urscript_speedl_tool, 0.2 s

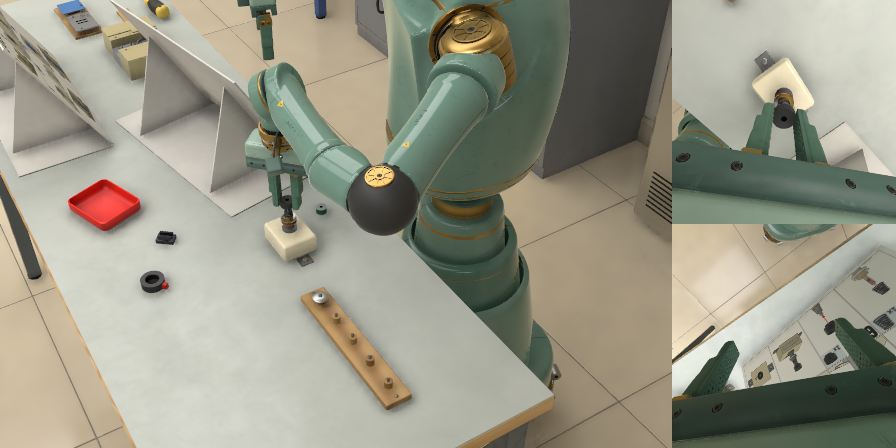R -165 842 1547, 0 100 0, 16 0 -99, 110. L -113 932 1161, 0 100 1, -95 0 30, 23. Base. Camera 1032, -2 65 76, 100 3 0

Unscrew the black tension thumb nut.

speedl(in_tool([0.000, 0.000, 0.000, 0.00, 0.00, 0.00]), a=5) # right
rq_move(0) # right
speedl(in_tool([0.000, 0.000, 0.000, -0.01, 0.02, -2.09]), a=5) # left
rq_move(255) # left
set_base([0.000, 0.000, 0.00])
